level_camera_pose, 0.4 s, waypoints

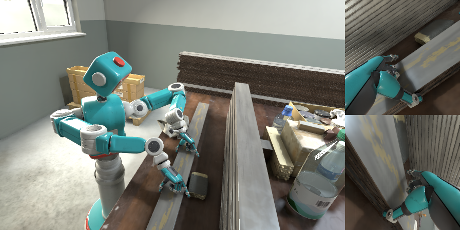R 29 508 400, -10 90 -43, 96 -3 -28, 54, tips 10 -8 79, 16 83 75, 4 29 49, -6 27 44, -14 26 40. L 86 509 597, -13 90 -41, -96 -1 28, 54, tips 10 7 79, 15 -83 75, 4 -29 49, -7 -26 44, -15 -26 40. Camera 534, 3 48 88, 100 -6 0
R507627350490590457596497472054t500500500i500500500m500500500r500500500l500500500 L521627399487590459404499528054t500500500i500500500m500500500r500500500l500500500

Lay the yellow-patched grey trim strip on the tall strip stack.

R507628350490590457596497472053i500499500r500500501 L521628399487590459404499528054m500501500r500500501
